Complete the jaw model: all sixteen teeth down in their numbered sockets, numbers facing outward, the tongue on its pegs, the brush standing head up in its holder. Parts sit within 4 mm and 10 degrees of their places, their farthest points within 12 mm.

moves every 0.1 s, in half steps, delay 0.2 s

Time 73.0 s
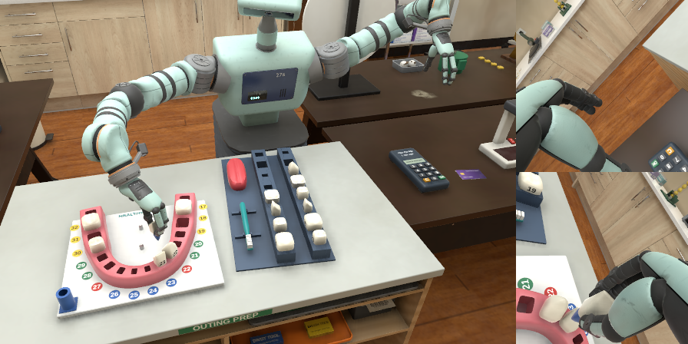C535 R442647406501600500572499431016t513523604i518552605m504552605e410613491 L624609526500600500473500596081t513510603i518411604m503410605e624593617

R489508483499528503500
R495514493499514503500
R498516501
R501510502498500501500
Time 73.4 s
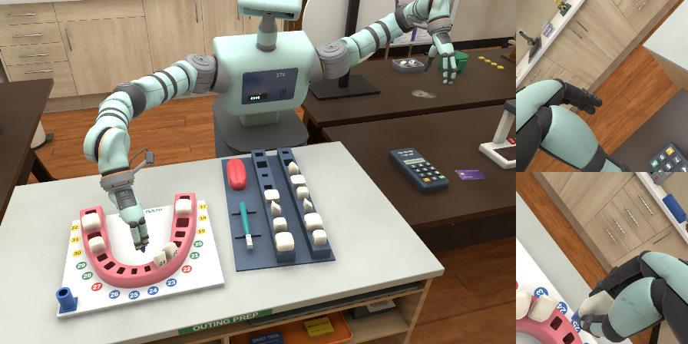C535 R437648398501600500542499409016t513523604i518552605m504552605e412613490 L624609526500600500473500596081t513510603i518411604m503410605e624593617

hold
R499496504
hold
R501498504
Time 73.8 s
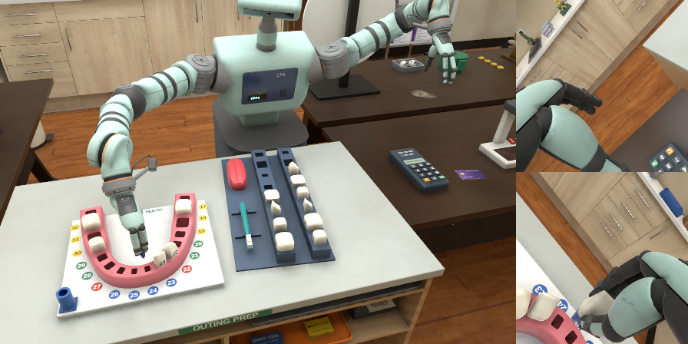C535 R436651398501600499540499408016t513523604i518552605m504552605e412614490 L624609526500600500473500596081t513510603i518411604m503410605e624593617

R503506503
R503516503500498500500
R503528503
R501538502
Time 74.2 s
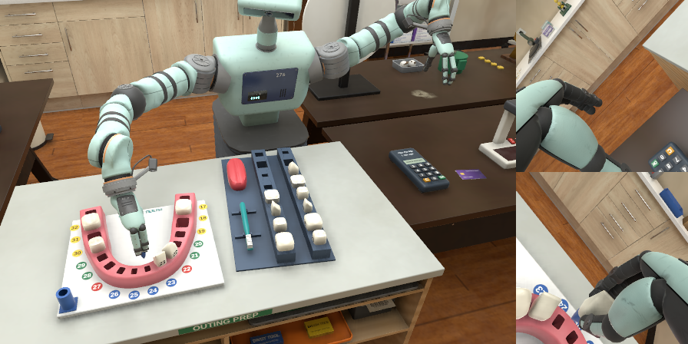C535 R437652398501600499540499409016t513523604i518552605m504552605e411614491 L624609526500600500473500596081t513510603i518411604m503410605e624593617

R501540502498500501500
R499540504
R499532504
R499524503
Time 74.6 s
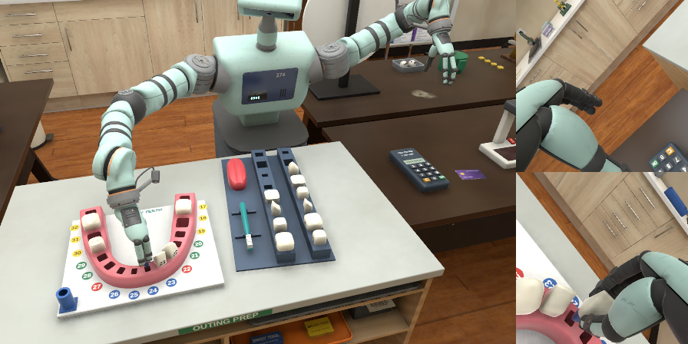C535 R437660398500600499541499409016t513523604i518552605m504552605e411618491 L624609526500600500473500596081t513510603i518411604m503410605e624593617

R499522503
R499518503
hold
hold
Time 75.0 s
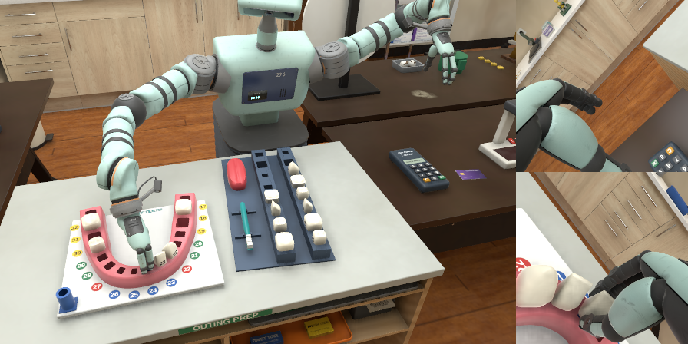C535 R437666398500600498541498409016t512523604i518552605m504552605e410621491 L624609526500600500473500596081t513510603i518411604m503410605e624593617

Rt502516495i500492497
hold
Rt501512497i500494498m500495498
R499500503t500504499i500498499m500498499
R501498502t500499500i499500500m500501500
R501496504t500498500i499501500m500501500
R499494504t500498500i500502500m500502500
R499484503t500498500i500502500m500502500
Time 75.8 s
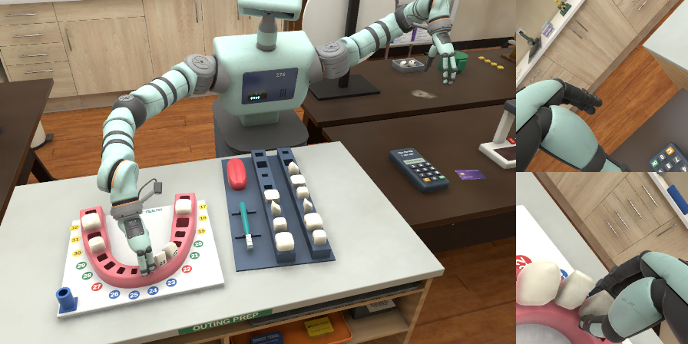C535 R437667398500600498541498409018t513522604i518553605m503553605e410622491 L624609526500600500473500596081t513510603i518411604m503410605e624593617

R499470503t500495500i500507500m500507500
R499452504t500494500i500508500m500508500
R502440506500496500500t500497500i500506500
R509452512500486500500
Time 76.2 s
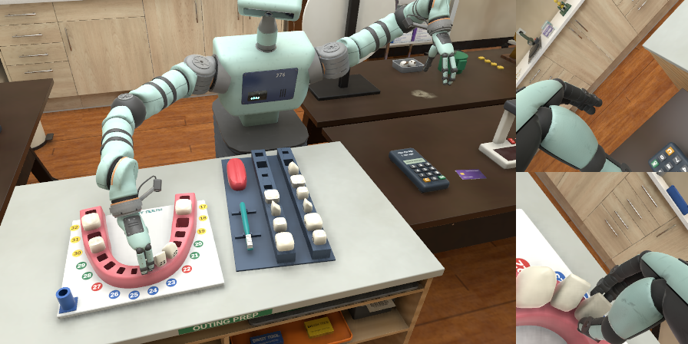C535 R437664398500600499541499409024t512520604i518556605m503556605e410620491 L624609526500600500473500596081t513510603i518411604m503410605e624593617

R516476522500474500500t500499500i500502500m500502500
R530490536500456500500t500496500i500505500m500505500
R541496549500440500500m500504500
R546496556500430500500
